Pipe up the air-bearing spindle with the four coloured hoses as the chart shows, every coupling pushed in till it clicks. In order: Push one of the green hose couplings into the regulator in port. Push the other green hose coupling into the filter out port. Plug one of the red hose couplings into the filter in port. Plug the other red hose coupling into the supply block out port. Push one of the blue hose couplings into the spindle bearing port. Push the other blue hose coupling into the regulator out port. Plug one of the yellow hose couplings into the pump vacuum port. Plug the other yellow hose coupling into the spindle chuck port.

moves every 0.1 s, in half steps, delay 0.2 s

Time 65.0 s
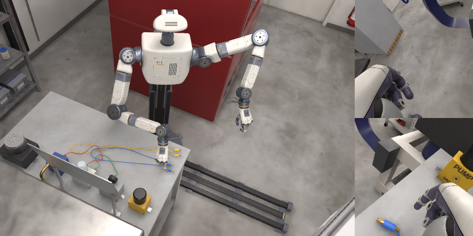C551 R521907480517598497485500401047t515504624i515590625m507543574r490540566l478539559e442867546 L628865524492600497465500594014t518473607i517432608m507456575r490460566l478461560e644760606

R516552474
R506540489
R501528498
hold
R500506500
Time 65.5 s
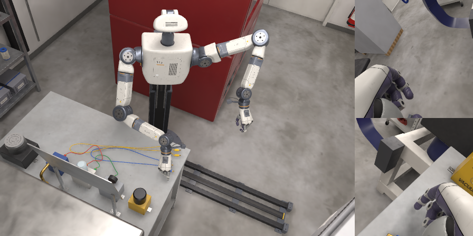C551 R526918473517599498485500401047t515504624i515590625m507543574r490540566l478539560e451867545 L628865524492600497465500594014t518473607i517432608m507456575r490460566l478461560e644760606

R501500498501500498500
hold
hold
hold
R500504500t500503495i500495492
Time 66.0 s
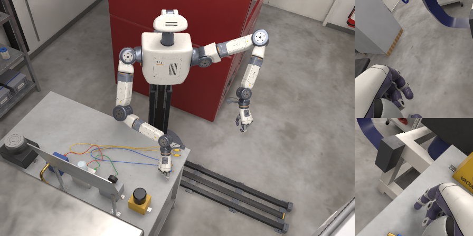C551 R526919473518598498485500401047t515504624i515590625m507543574r490540566l478539560e451867545 L628865524492600497465500594014t518473607i517432608m507456575r490460566l478461560e644760606

R500508500t500504492
R502512501t500504493i500496493
R500514500t500505492i500496493
R500516500t501506491i501496492
R500514500t501505492i501496493
R502512501t501505494i501496496
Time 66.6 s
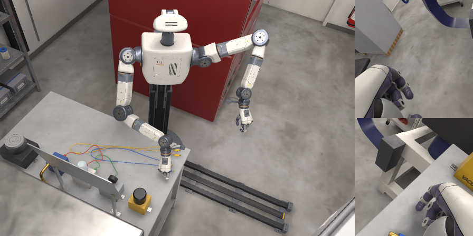C551 R526921473518598498485500401038t515510615i515582615m507543574r490540566l478539560e451868545 L628865524492600497465500594014t518473607i517432608m507456575r490460566l478461560e644760606

R500510500t500504497i500495498
R500508500t500505499
R500506500t500505500i500495500
Ri501495500
Rt501503500i501495500
